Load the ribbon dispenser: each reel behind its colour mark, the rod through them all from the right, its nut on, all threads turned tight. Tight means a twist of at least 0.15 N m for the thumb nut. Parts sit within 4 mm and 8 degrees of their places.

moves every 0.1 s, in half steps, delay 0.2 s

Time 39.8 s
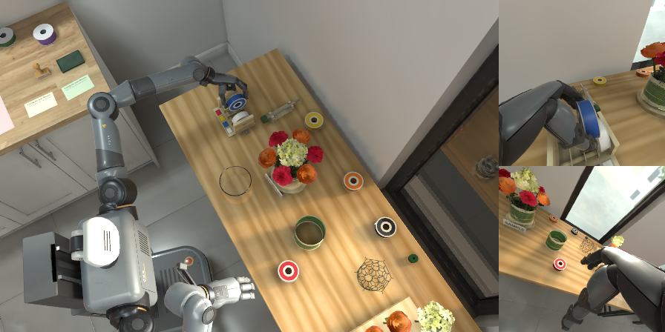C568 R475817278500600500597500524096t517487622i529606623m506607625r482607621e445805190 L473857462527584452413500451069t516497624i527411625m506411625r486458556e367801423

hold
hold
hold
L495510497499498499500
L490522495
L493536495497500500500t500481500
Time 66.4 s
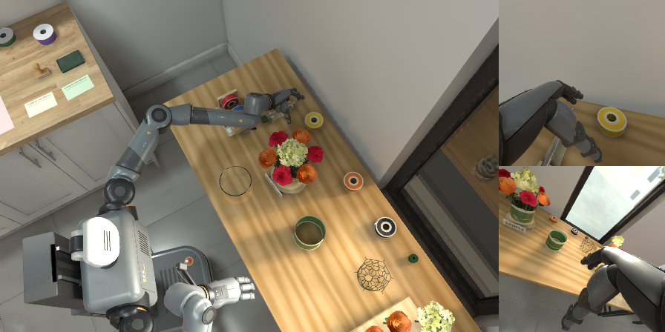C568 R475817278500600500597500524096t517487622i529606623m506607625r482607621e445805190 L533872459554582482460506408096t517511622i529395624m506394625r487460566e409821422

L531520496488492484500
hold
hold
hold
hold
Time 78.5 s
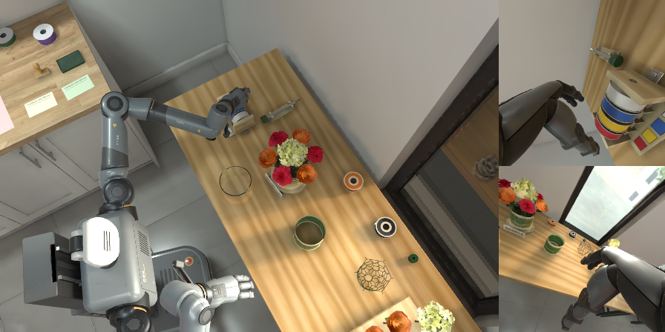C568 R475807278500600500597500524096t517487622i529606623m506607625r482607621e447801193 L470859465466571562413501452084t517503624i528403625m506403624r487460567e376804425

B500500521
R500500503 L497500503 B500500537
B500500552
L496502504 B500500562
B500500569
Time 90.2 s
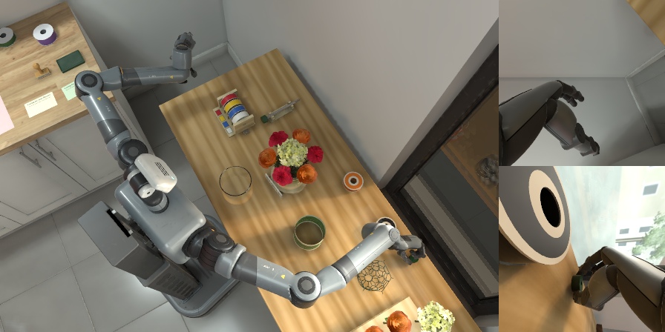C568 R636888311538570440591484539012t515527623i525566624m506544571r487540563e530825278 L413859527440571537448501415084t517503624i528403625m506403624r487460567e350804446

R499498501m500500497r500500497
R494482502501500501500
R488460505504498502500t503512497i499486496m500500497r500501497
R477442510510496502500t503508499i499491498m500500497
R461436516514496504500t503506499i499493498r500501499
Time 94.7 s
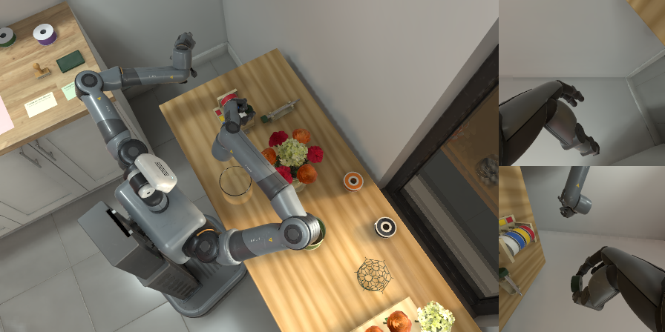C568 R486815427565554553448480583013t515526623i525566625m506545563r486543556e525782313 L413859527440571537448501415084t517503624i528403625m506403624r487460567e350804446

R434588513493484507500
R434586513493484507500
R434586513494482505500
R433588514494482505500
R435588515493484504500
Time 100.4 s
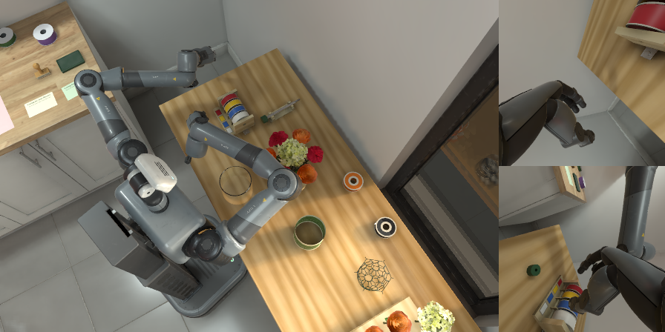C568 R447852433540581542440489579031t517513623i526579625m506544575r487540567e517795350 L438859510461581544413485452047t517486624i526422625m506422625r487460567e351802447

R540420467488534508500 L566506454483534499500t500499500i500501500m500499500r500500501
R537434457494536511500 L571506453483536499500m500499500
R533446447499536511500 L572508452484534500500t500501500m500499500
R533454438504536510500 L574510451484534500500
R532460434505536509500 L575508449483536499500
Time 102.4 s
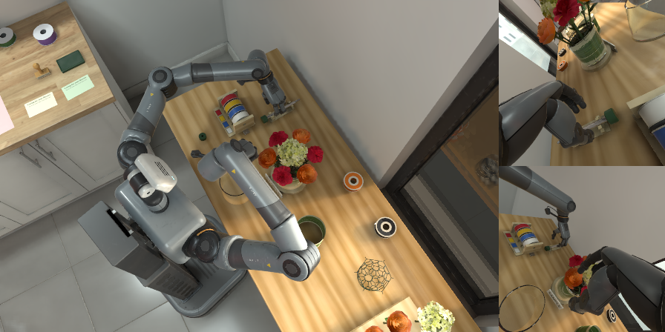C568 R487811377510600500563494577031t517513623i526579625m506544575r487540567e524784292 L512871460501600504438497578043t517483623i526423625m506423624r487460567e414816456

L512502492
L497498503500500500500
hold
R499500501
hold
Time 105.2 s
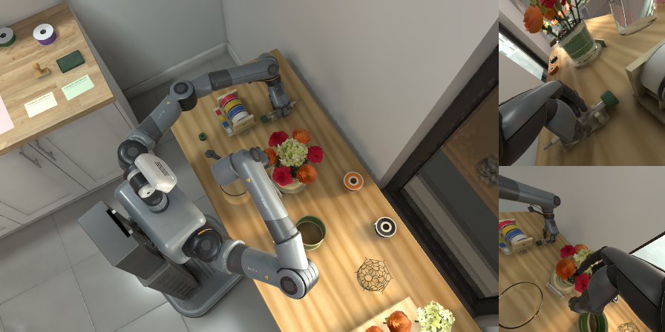C568 R493812372500600500573500568031t517513623i526579625m506544575r487540567e523788283 L515885464501600496450504587025t517474623i525433624m506433625r487460567e428825449

Lt500497500i500504500m500505500
Lt500497500i500504500m500505500
Lt500496500i500505500m500506500
Lt500496500i500505500m500503500
Lt500501500i500503500m500500499
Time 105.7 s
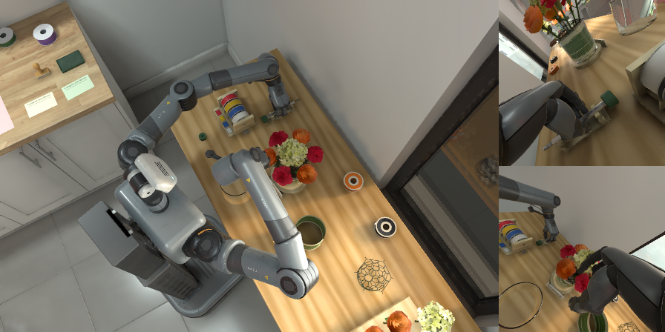C568 R493812372500600500573500568031t517513623i526579625m506544575r487540567e523788283 L515885464501600496450504587011t517468623i525439625m506441625r487460567e428825449

L500500500t501493498i500503499m500504498r500500499
Lt502485495i500506497m500508496r500500497
Lt502478492i499509496m500511495
Lt502480492r500500497
Lt502480493i499509497r500500497
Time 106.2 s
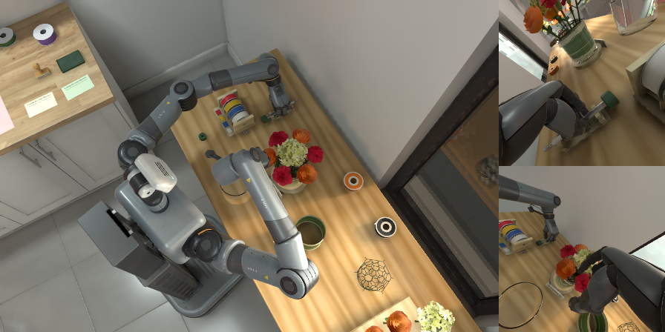C568 R493812372500600500573500568031t517513623i526579625m506544575r487540567e523788283 L515885464501600496450504587007t517466623i524442625m506443625r487460566e428825449

Lm500511495r500500497
Lr500500497
hold
Li499510496r500500497
hold
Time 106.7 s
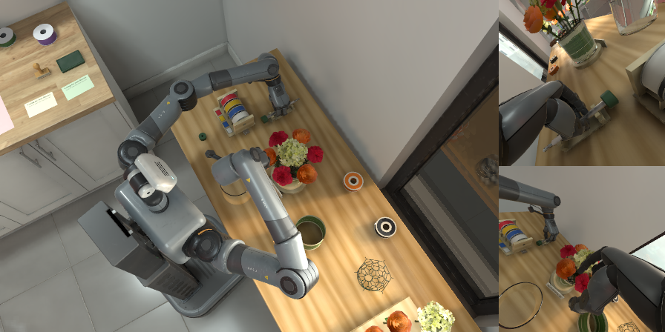C568 R493812372500600500573500568031t517513623i526579625m506544575r487540567e523788283 L515885464501600496450504587006t517465623i525442624m506443625r487460561e428825449

hold
Lr500499498
hold
hold
Lr500499499
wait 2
L499478496501498499500
L496456493503496497500
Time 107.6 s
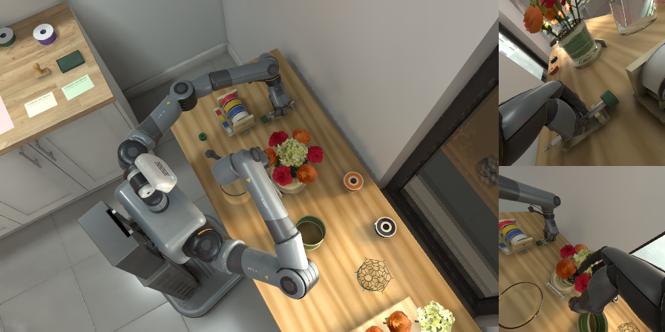C568 R493812372500600500573500568031t517513623i526579625m506544575r487540567e523788283 L515885464501600496450504587006t517466623i524442624m506443625r487458556e428825449

L494438487506490498500
L491430478507482499500
L489422467510476496500e436446527
L485418459512470495500e426438523
L483418456514466495500e427438514
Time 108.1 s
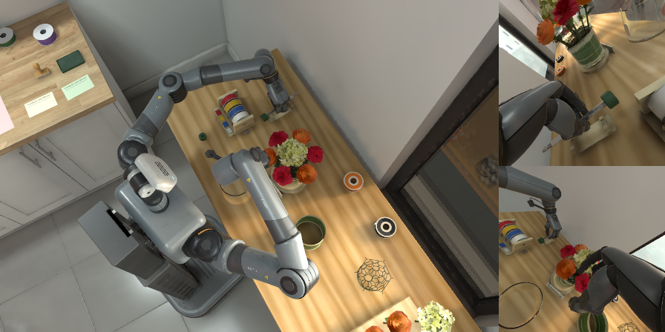C568 R493812372500600500573500568031t517513623i526579625m506544575r487540567e523788283 L514871461503600502442500581006t517466623i524442624m506443625r486458556e419820454

L483418454514466495500e437438505
L483420454513466494500e446436497
L483426454512466495500
L478434458512464495500
L475446466510464496500
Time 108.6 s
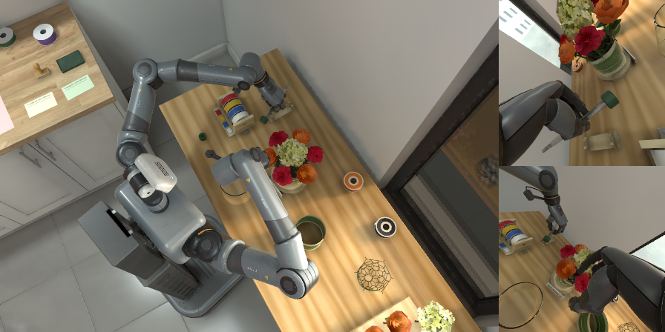C568 R493812372500600500573500568031t517513623i526579625m506544575r487540567e523788283 L510850450505598517420494559006t517466623i524442624m506443625r486458556e402803457

L469456471510464496500
L466468474507462496500
L466476477506462498500
L466482480504462496500
L470498478502464496500
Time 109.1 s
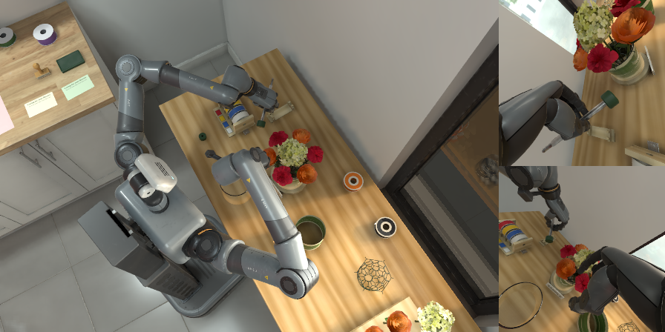C568 R493812372500600500573500568031t517513623i526579625m506544575r487540567e523788283 L502837442501596527404493528006t517466623i524442624m506443625r486458556e391792454

L476516473498464494500
L485540471493466495500e500500500
L492562467489466494500e510508505
L499584463485466492500e521522511
L502598460481468490500e529536514
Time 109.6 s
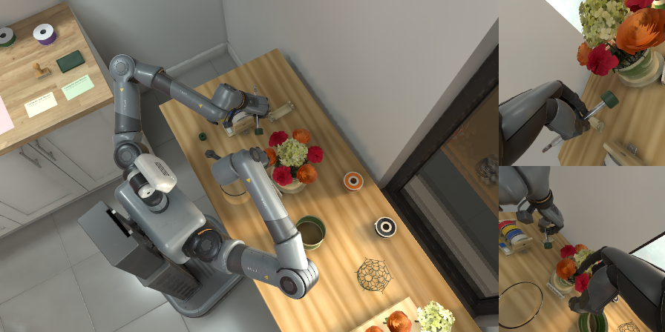C568 R493812372500600500573500568031t517513623i526579625m506544575r487540567e523788283 L495842435497596526400498495006t517466623i524442624m506443625r486458556e387790453

L505602461479468492500e533546516
L505602461479468492500m500510496r500499500e536552516
L505602461479466489500e543562512
L504596462481468490500e538560512
L500558476489482494500e525540504
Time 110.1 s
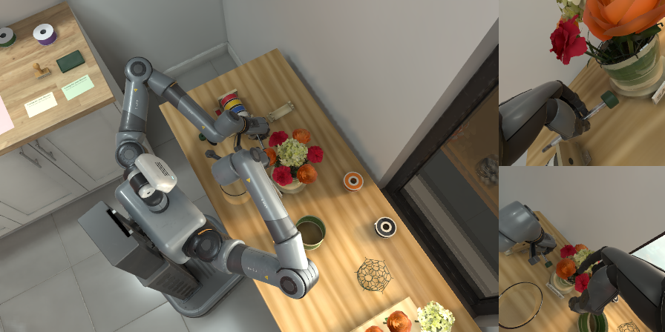C568 R493812372500600500573500568031t517513623i526579625m506544575r487540567e523788283 L496868424499600509406502465006t517466623i524442624m506443625r486457556e395800457

L501520492e507514502
L500500500499498499500
hold
hold
L500498500
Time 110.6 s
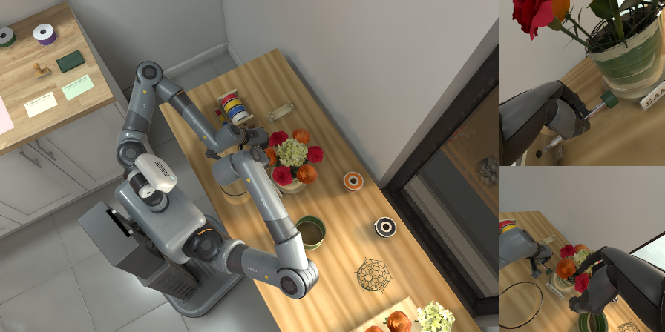C568 R493812372500600500573500568031t517513623i526579625m506544575r487540567e523788283 L497879420502600502411503454006t517466623i524442624m506443625r486457556e400809458

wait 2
L494496505500504500500
L488496511500506500500
L486496515
L488498516500502500500
L489498521
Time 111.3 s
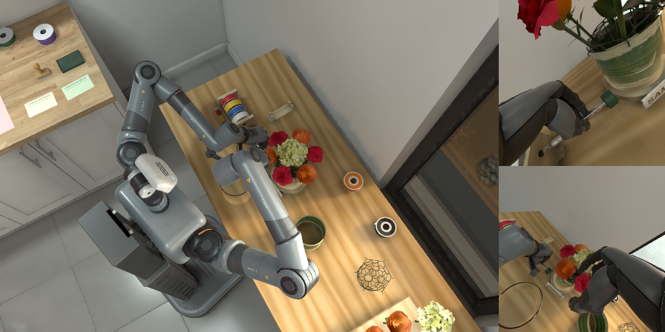C568 R493812372500600500573500568031t517513623i526579625m506544575r487540567e523788283 L496878421502600502410503456006t517466623i524442624m506443625r486457556e398808459

L487500525
L484500527
L483498529
L483498529
L481498530
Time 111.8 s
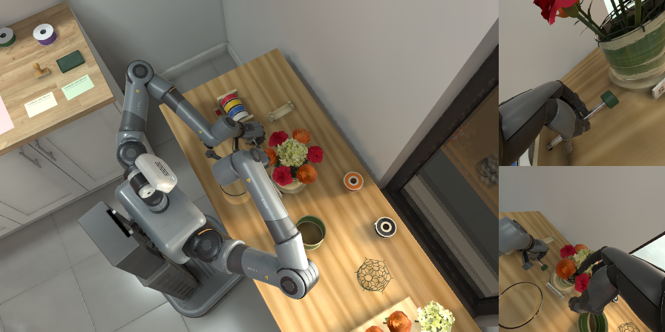C568 R493812372500600500573500568031t517513623i526579625m506544575r487540567e523788283 L492878427502600502410503457006t517466623i524442624m506443625r486457556e391808459

L481500530
L483500529501500501500e473490497
L487502522504500502500
L494502514508500503500
L497502508508500506500
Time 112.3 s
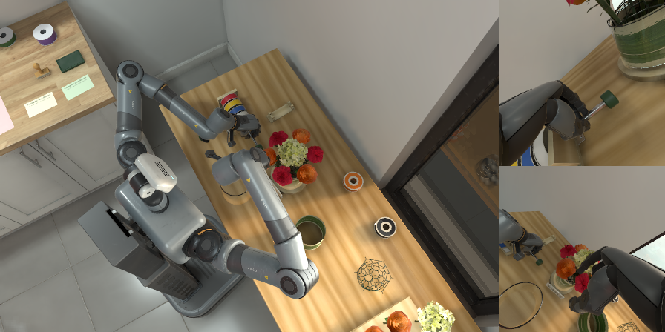C568 R493812372500600500573500568031t517513623i526579625m506544575r487540567e523788283 L488879435502600502410503457006t517466623i524442624m506443625r486457556e383807459

L497500505507500505500
L497502503504500502500
hold
hold
hold
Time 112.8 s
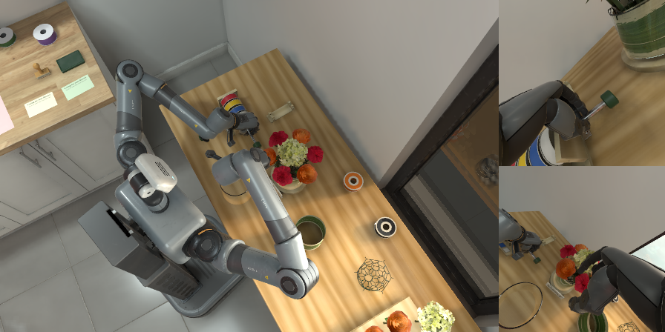C568 R493812372500600500573500568031t517513623i526579625m506544575r487540567e523788283 L486879438499600508410502457006t517466623i524442624m506443625r486457556e383806459

L501498499
hold
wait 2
Lt501490497i500505499m500505498
Lt499500500i500501500m500501500
Lt500501500i500499500m500499500
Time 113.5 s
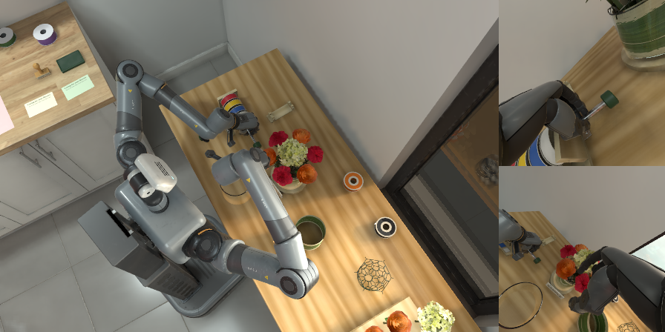C568 R493812372500600500573500568031t517513623i526579625m506544575r487540567e523788283 L486879438499600508410502457006t517466623i524442624m506443625r486457556e383807459

Lt500501500i500499500m500498500
Lt500501499i500497499m500498499
Lt500502500i500497500m500497500
Lt500508500i501491500m500490500r500502504
Lt500511501i501489501m500487500r500503506
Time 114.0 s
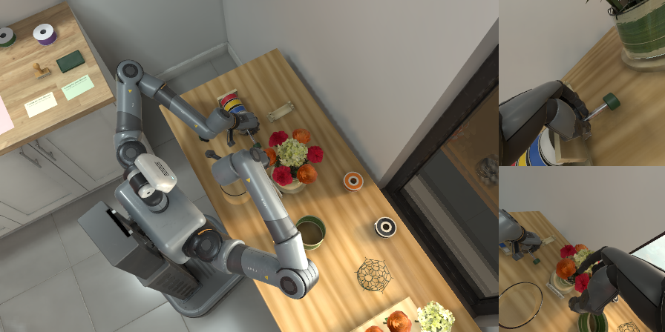C568 R493812372500600500573500568031t517513623i526579625m506544575r487540567e523788283 L486879438499600508410502457011t516468623i525440624m506441625r486457556e383806459

Lt500508500i501491500r500503507
Lr500501506
Lr500500504
hold
Lr500500502
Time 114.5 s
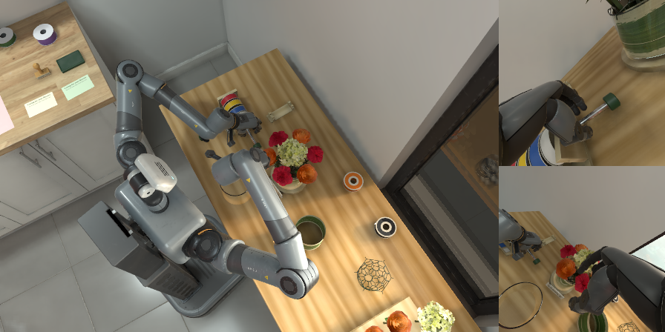C568 R493812372500600500573500568031t517513623i526579625m506544575r487540567e523788283 L486879438499600508410502457033t516478623i526429625m506428625r487460564e383806459

Lr500500501
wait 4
L499486499
L500470497
L500462497
L500464497
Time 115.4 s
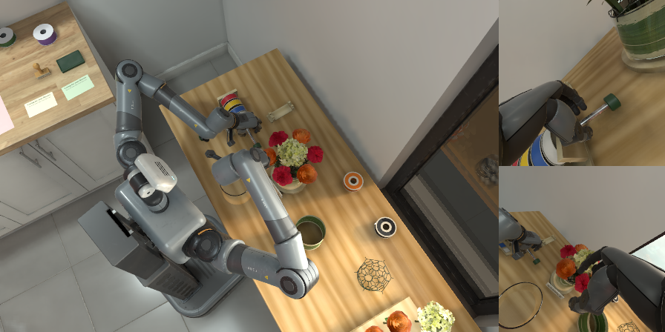C568 R493812372500600500573500568031t517513623i526579625m506544575r487540567e523788283 L486877438499600508410502457033t516478623i526428624m506428625r487460567e383806459

L500478497
hold
L500500500
hold
hold
Lt500504501i500495501m500504498
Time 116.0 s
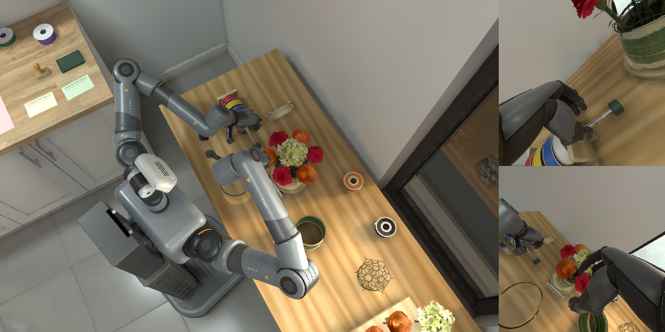C568 R493812372500600500573500568031t517513623i526579625m506544575r487540567e523788283 L486871437499600508410502457033t516478623i526428624m506428625r487460567e382803458

Lt500514502i501484503m500517487
Lt500526500i502475501m500526469
Lt501529498i503476499m500524461
Lt501522497i502482497m500511469
Lm500503481
Lm500501491
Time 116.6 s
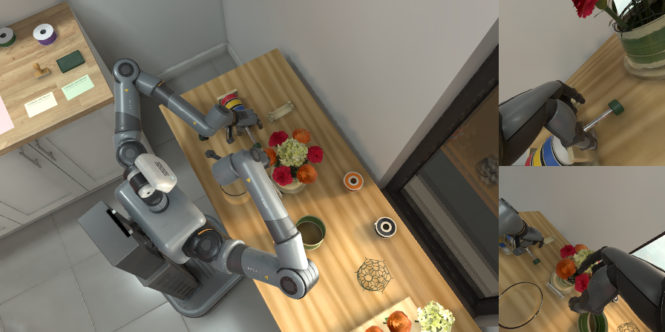C568 R493812372500600500573500568031t517513623i526579625m506544575r487540567e523788283 L486871437499600508410502457055t516501624i528405626m506453596r487460567e382803458

Lm500500495
L500494500501498501500t500498501i500502501m500500497
L499464499508488509500t500492502i499508501
L499432496513478515500t500489501i499511500e540454488
L499416493517474519500t500487501i499511500e549442483
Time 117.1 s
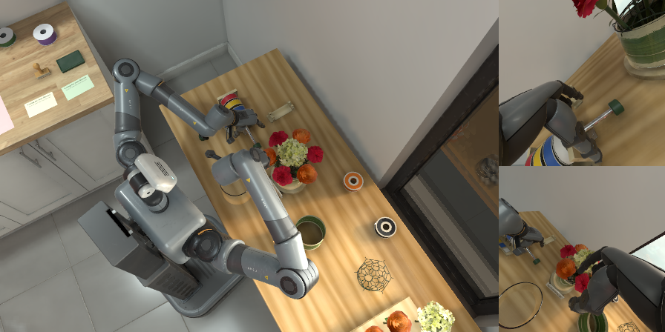C568 R493812372500600500573500568031t517513623i526579625m506544575r487540567e523788283 L486871437498600508410502457069t517512622i529397625m506456576r487460567e382803458

L498414491519474521500i499509499e554444479
L496416493517472519500i500504500e554448476
L495420494517472519500i500504500e553452475
L488434495517472519500t500498498i500504500e548458473
L478450493517470517500t499500499i500501500
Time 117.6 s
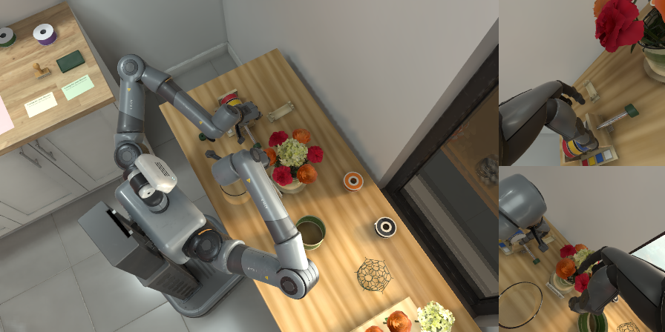C568 R493812372500600500573500568031t517513623i526579625m506544575r487540567e523788283 L485851436480596520422496437045t517496626i527413625m506456575r487460567e394790453

L466472492517470517500t500496500i500507500m500500499r500500499
L456490493518470514500t500499500i500502500m500499500r500499500e524468476
L449506494518468514500t500496500i500501500m500500501r500500501e517458468
L444518494516466512500m500500501r500500501e515452463
L441522494516466512500e515454460
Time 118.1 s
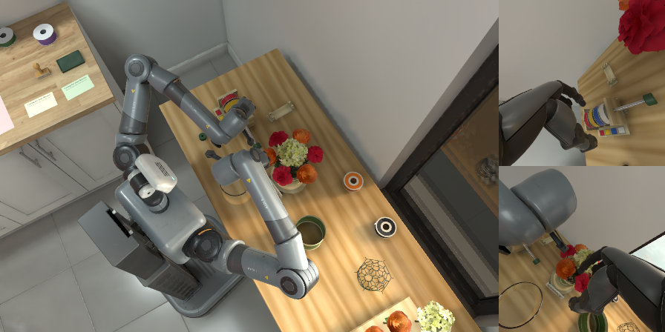C568 R493812372500600500573500568031t517513623i526579625m506544575r487540567e523788283 L477840435460588526442498418040t517494624i527419625m506456574r487460566e403781447

L441522494516468512500t500497500i500506500m500500499r500500499e515454457
L441524494516468512500t500489500i499513499m500500497r500500497e520456453
L444526497515468511500t500499500i500501500m500500499r500500499e523460450
L446534500514466509500i501494500m500500501r500500501e528466451
L452544503511466509500e537476454
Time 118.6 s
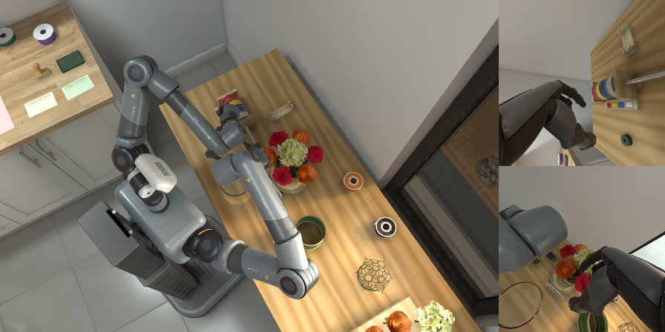C568 R493812372500600500573500568031t517513623i526579625m506544575r487540567e523788283 L461845433443579524469507405033t517489624i526423625m506456574r487460566e407769436

L460556509507466507500m500500501e543492467
L464566513504464504500t500501500i500499500e543514491
L466576519501462504500e543534515
L469584522500464503500
L470588524500462503500
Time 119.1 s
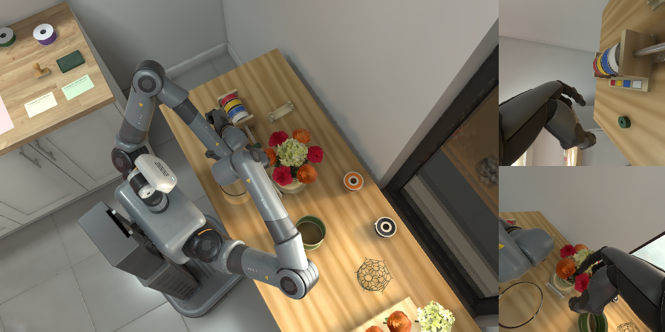C568 R493812372500600500573500568031t517513623i526579625m506544575r487540567e523788283 L448858434432572510501514401037t517490624i527417625m506456575r487460567e417765427

L473580518500466503500
L482550510500478500500
L493518504
hold
hold
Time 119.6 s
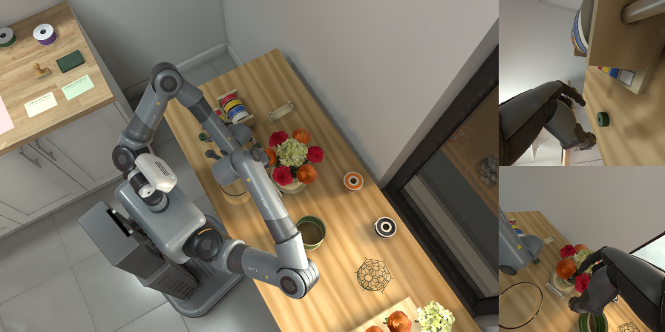C568 R493812372500600500573500568031t517513623i526579625m506544575r487540567e523788283 L441878438430570489530515406037t517490624i527417625m506456575r487460567e425777434

hold
hold
hold
hold
L490522501t500498500i500503500
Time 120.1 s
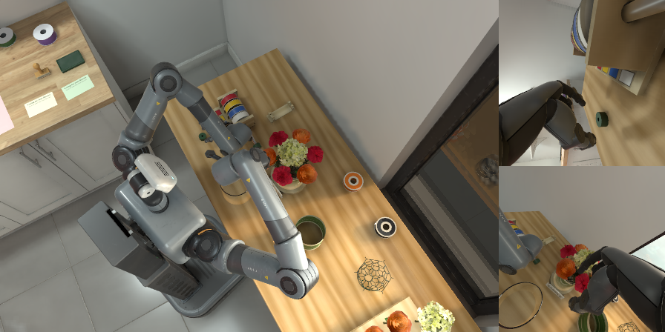C568 R493812372500600500573500568031t517513623i526579625m506544575r487540567e523788283 L441878438430571489530515406037t517490624i527417625m506456575r487460567e425777434

L481546503501500501500t500496500i500505500
L480550502t500496500
L486538499t500497500i500504500
L493522498t500497500i500502500
Lt500497500i500505500m500500499r500500499
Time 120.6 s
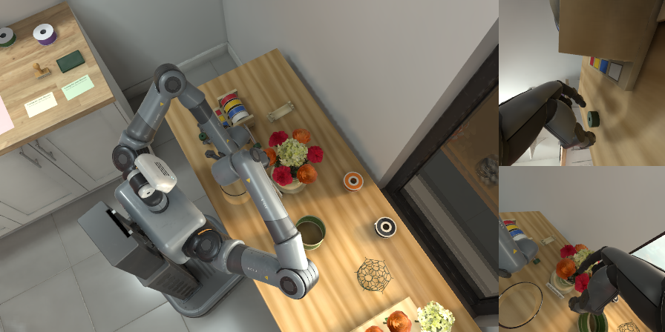C568 R493812372500600500573500568031t517513623i526579625m506544575r487540567e523788283 L438885439430570489530516406032t517488624i526421625m506456575r487460567e427781436

Lt502489499i499512498m500500497r500500497
Lt502499500i500499500m500501500r500501500
Lm500500501r500500501
hold
Lt502504500
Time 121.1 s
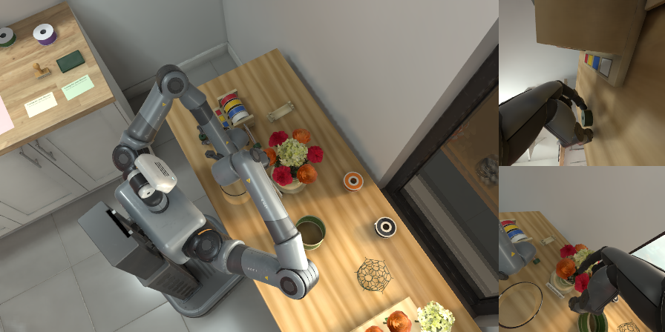C568 R493812372500600500573500568031t517513623i526579625m506544575r487540567e523788283 L437888438430570489530515406021t516481623i526430624m506456573r487460565e428782436

Lt502505501
Lt503505501
Lt503505501
Lt502499500i500503500
L497502500t501492500i499508500
L497504500t501489500i499512500
L497504500500500500500t501489500i499512500
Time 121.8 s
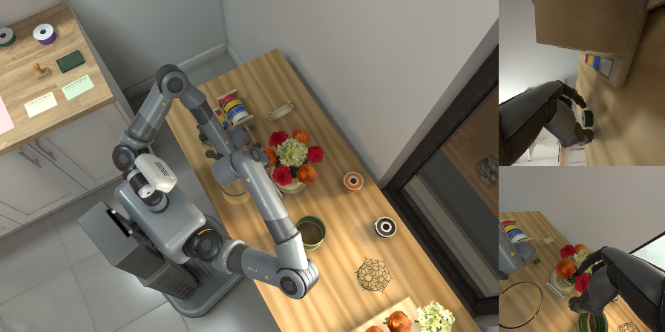C568 R493812372500600500573500568031t517513623i526579625m506544575r487540567e523788283 L437887439430570489530515406026t516482623i526424625m506456575r487460567e428782436

Lt502489500i499511500
L497502500t501499499i499506498
Lt501493498i499511496m500500497r500500497
Lt502487496i499516494
Lt502485496m500500497r500500497
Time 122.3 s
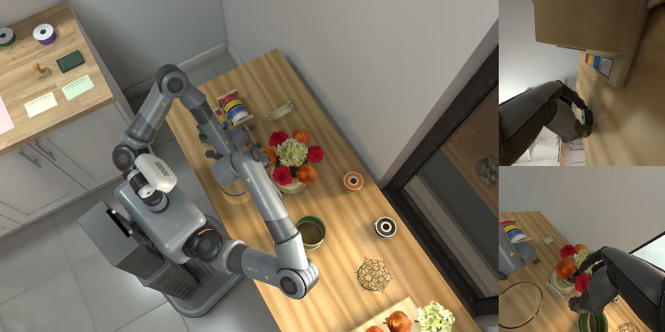C568 R493812372500600500573500568031t517513623i526579625m506544575r487540567e523788283 L437888439430570490530516406013t516474624i525433626m506456575r487460567e428782436

Lt503484496i499515495m500500497r500500497
Lt503485496m500500497r500500497
Li499516495m500500497r500500497
Lm500500497r500500497
L500498500
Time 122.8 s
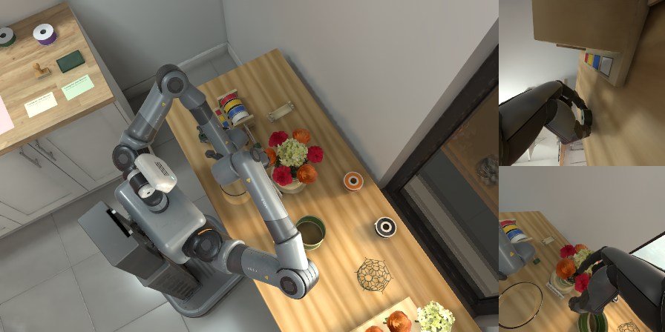C568 R493812372500600500573500568031t517513623i526579625m506544575r487540567e523788283 L436888439430570489530516406011t515473623i525434625m506456570r487460562e428782436

L501480501497500497500m500500497r500499497
L501460507496502496500t503488497i499513496m500500497
L502444514493506493500t503493499i499508498m500500497
L503434521489508488500t503494499i499507499m500499498r500499499
L504428531484510479500t503493499
L505426541480512475500t502491498i499510498r500499499
